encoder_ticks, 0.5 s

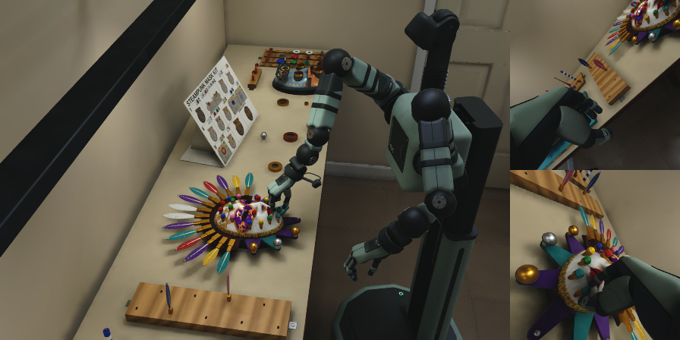R joints 133 -10 36 109 28 12 9, 497 10 103, 0 0 -100, 98 21 0, 11, tips 13 22 105, 13 55 105, 5 37 55, -8 36 48. L joints 159 10 -70 123 -57 -17 -49, 353 439 240, 0 0 -100, -98 18 0, 27, tips 13 -20 104, 18 -58 105, 3 -59 105, -10 -59 102. Torso joints 771. Base. Camera 708 1356 1249, -8 -80 -59, -99 11 -1
3556,1938,2453,3286,2365,2187,2153,11,13,22,105,13,55,105,5,37,55,-8,36,48,3852,2156,1252,3447,1402,1849,1494,27,13,-20,104,18,-58,105,3,-59,105,-10,-59,102,771,0,0,2048

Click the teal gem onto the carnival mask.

3574,1949,2457,3292,2357,2172,2138,17,13,19,105,13,60,105,5,37,62,-8,34,55,3852,2157,1252,3447,1402,1849,1494,26,13,-19,104,18,-59,105,3,-59,105,-10,-59,103,771,0,0,2048
